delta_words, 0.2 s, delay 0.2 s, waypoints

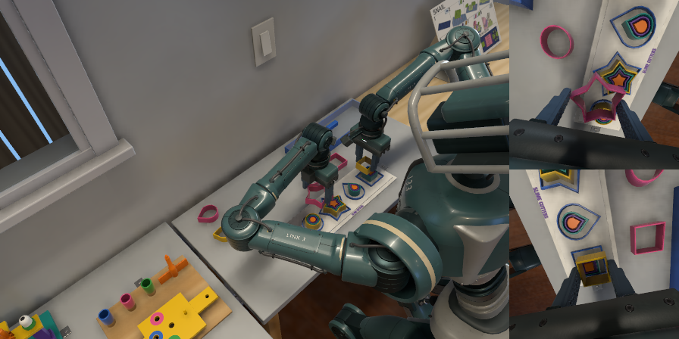R 251 889 862, 0 100 0, -65 0 76, 43. L 89 883 754, 0 100 0, 68 -1 -74, 73. Base. Camera 963, -7 71 70, 99 10 0

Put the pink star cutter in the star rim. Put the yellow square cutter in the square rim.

R right 14 down 4 near 3 tipaway 0 close 3 L right 45 down 9 near 6 cw 1 close 3 B500500500
